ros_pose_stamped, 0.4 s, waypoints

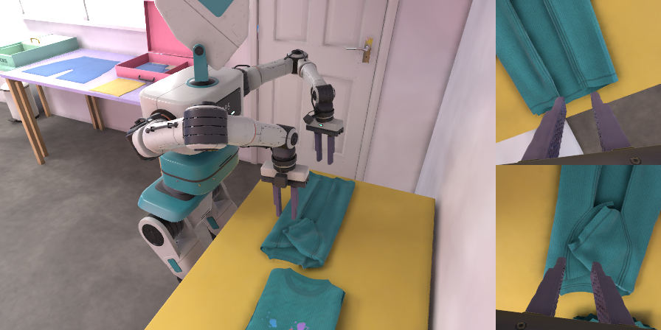R 392 -72 104, 8 1 -100, 99 9 8, 37. L 397 293 94, 12 0 -99, -96 24 -12, 36. Base. Camera 683 -856 811, -40 74 -54, 88 47 -1
right_pose: {position: {x: 0.3922, y: -0.0724, z: 0.1039}, orientation: {x: 0.675, y: 0.737, z: 0.031, w: 0.029}}
right_gripper: {position: 0.0367}
left_pose: {position: {x: 0.3974, y: 0.2933, z: 0.0944}, orientation: {x: -0.615, y: 0.786, z: -0.036, w: 0.048}}
left_gripper: {position: 0.0364}
base: {forward: 0.0000, left: 0.0000, turn_left: 0.000}

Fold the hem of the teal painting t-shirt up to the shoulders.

right_pose: {position: {x: 0.4174, y: -0.0673, z: 0.1001}, orientation: {x: 0.777, y: 0.628, z: 0.027, w: 0.039}}
left_pose: {position: {x: 0.3912, y: 0.2946, z: 0.0914}, orientation: {x: -0.548, y: 0.834, z: -0.038, w: 0.058}}
base: {forward: -0.0002, left: 0.0000, turn_left: 0.000}
